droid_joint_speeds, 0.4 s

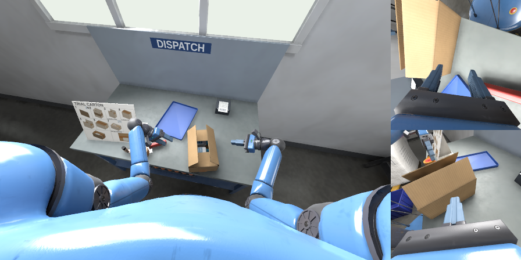R joints 24 5 93 62 -101 92, 483 -185 180, 22 84 -49, 97 -26 0, 0. L joints 23 9 91 41 -111 -3, 465 229 143, 2 -65 -76, -14 75 -65, 62. Torso joints 740. Base. Camera 100 7 892, 53 6 -85, 11 -99 0

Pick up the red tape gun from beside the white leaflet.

[0.00, 0.00, -0.01, 0.00, 0.00, 0.00, 1.00, 0.08, 0.07, -0.09, -0.38, 0.15, -1.55, 0.34, 0.000, 0.000, 0.000, 0.000]
